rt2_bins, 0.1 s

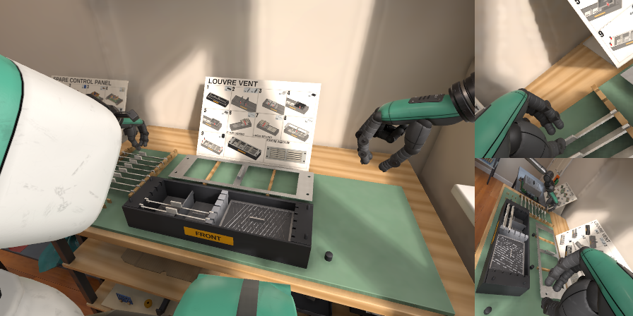R 426 -403 263, 11 15 -98, 54 82 19, 15, tips 15 32 124, 23 61 125, 6 62 125, -10 41 66, -21 39 60. L 745 234 80, 10 -1 -99, -99 14 -10, 11, tips 15 -34 125, 24 -60 125, 6 -60 125, -10 -40 66, -21 -39 59. Base. Camera 24 -216 499, 84 12 -52, 14 -99 -1

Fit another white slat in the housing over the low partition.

0 128 128 128 128 128 128 215 128 128 128 128 128 128 128 128 128 128 128 128 128 128 128 128 128 125 128 128 126 227 128 128 128 128 128 128 128 128 128 128 128 128 128 128 128 128 128 128
